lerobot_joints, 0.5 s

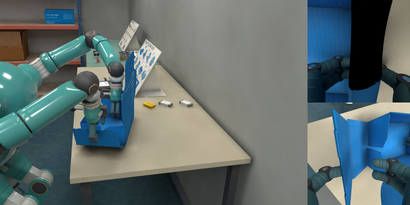R joints 102 85 -40 100 -63 93 139, 511 -227 116, 1 44 -90, 2 90 44, 44, tips 0 -31 129, 12 29 130, -12 30 130. L joints 149 62 -112 103 -66 69 151, 520 126 7, 0 -2 -100, 2 100 -2, 5, tips 0 12 127, 12 -10 129, -12 -10 129. Torso joints 279. Base. Camera 725 -1102 591, -2 93 -38, 100 4 3
{"right_j1.pos": 101.6, "right_j2.pos": 84.6, "right_j3.pos": -39.9, "right_j4.pos": 100.4, "right_j5.pos": -62.5, "right_j6.pos": 92.6, "right_j7.pos": 138.8, "right_grip.pos": 35, "right_thumb_x.pos": 0.0, "right_thumb_y.pos": -31.4, "right_thumb_z.pos": 129.4, "right_index_x.pos": 11.5, "right_index_y.pos": 29.4, "right_index_z.pos": 130.3, "right_middle_x.pos": -11.5, "right_middle_y.pos": 29.9, "right_middle_z.pos": 130.2, "left_j1.pos": 149.0, "left_j2.pos": 61.9, "left_j3.pos": -111.9, "left_j4.pos": 103.4, "left_j5.pos": -65.7, "left_j6.pos": 69.5, "left_j7.pos": 150.5, "left_grip.pos": 4, "left_thumb_x.pos": 0.0, "left_thumb_y.pos": 12.4, "left_thumb_z.pos": 127.4, "left_index_x.pos": 11.5, "left_index_y.pos": -9.9, "left_index_z.pos": 129.0, "left_middle_x.pos": -11.5, "left_middle_y.pos": -10.2, "left_middle_z.pos": 129.1, "t1.pos": 278.6, "forward.pos": 0.0, "left.pos": 0.0, "turn_left.pos": 0.0}

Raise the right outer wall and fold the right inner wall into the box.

{"right_j1.pos": 111.3, "right_j2.pos": 74.0, "right_j3.pos": -40.4, "right_j4.pos": 98.2, "right_j5.pos": -62.8, "right_j6.pos": 92.5, "right_j7.pos": 150.2, "right_grip.pos": 34, "right_thumb_x.pos": 0.0, "right_thumb_y.pos": -30.2, "right_thumb_z.pos": 129.2, "right_index_x.pos": 11.5, "right_index_y.pos": 30.4, "right_index_z.pos": 130.7, "right_middle_x.pos": -11.5, "right_middle_y.pos": 30.1, "right_middle_z.pos": 130.3, "left_j1.pos": 147.9, "left_j2.pos": 61.1, "left_j3.pos": -112.6, "left_j4.pos": 103.2, "left_j5.pos": -66.3, "left_j6.pos": 68.8, "left_j7.pos": 150.7, "left_grip.pos": 1, "left_thumb_x.pos": 0.0, "left_thumb_y.pos": 10.1, "left_thumb_z.pos": 127.6, "left_index_x.pos": 11.5, "left_index_y.pos": -7.9, "left_index_z.pos": 128.9, "left_middle_x.pos": -11.5, "left_middle_y.pos": -8.9, "left_middle_z.pos": 129.0, "t1.pos": 278.2, "forward.pos": 0.0, "left.pos": 0.1, "turn_left.pos": 0.0}
